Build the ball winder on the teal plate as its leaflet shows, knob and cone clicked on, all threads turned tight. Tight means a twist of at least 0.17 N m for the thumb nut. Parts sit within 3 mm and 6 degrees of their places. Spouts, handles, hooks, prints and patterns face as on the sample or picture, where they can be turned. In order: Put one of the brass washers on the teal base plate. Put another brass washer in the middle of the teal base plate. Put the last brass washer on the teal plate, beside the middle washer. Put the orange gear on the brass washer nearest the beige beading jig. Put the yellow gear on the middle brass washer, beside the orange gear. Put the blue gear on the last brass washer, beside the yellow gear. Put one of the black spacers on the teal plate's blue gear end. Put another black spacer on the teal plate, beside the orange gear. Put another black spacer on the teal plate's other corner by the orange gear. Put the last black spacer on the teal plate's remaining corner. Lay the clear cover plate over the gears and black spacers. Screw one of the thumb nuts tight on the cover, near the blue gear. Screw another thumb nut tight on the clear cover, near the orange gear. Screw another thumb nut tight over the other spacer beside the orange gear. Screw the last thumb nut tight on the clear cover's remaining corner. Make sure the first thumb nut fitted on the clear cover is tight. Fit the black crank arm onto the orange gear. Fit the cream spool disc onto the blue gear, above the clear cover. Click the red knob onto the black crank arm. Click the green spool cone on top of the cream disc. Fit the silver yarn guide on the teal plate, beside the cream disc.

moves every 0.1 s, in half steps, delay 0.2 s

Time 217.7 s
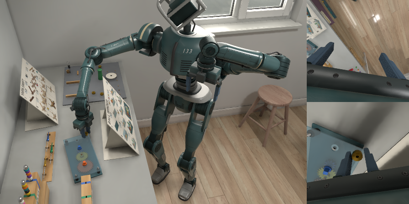C538 R410780528500600501539499592030e421694594 L551676484500600501585500447110e622644491

R500500500500384500500
R498500500500384500500
R500500500500384500500
R500500500500384500500
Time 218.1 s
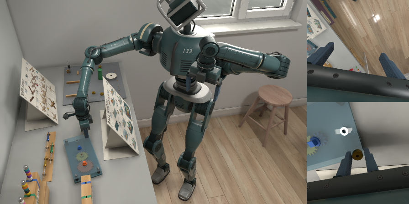C538 R410780528500600502458499591030e421694594 L551676484500600501585500447110e622644491

R500500500500384500500
R500500500500384498500
R500500500500384498500
R500500500498386500500e498494498
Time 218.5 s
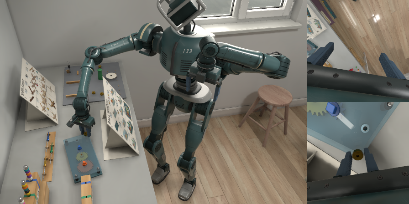C538 R410780528500600502405499530030e421694594 L551676484500600501585500447110e622644491

R500500500498386500500
R500500500500384500500
R500500500500384500500
R500500500500384500500
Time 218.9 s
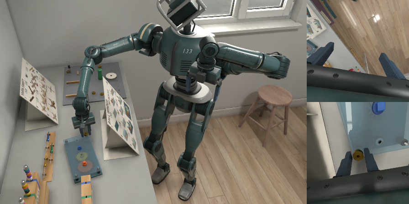C538 R410780528500600501413500451030e420693594 L551676484500600501585500448110e622644491

R500500500500392500500
R500500500500430500500
R500500500500472500500
hold
